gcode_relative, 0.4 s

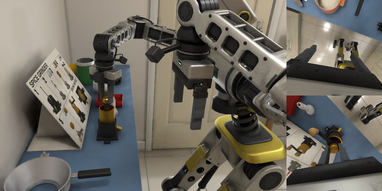R 446 -124 160, 0 0 -100, -75 66 0, 29. L 283 272 320, 0 0 -100, 0 -100 0, 110. Base. Camera 466 743 589, -16 -89 -43, -99 17 2

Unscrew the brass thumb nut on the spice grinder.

T1 G91 G1 X0.0 Y0.0 Z0.0 A0.0 B0.0 C0.0 S43.6
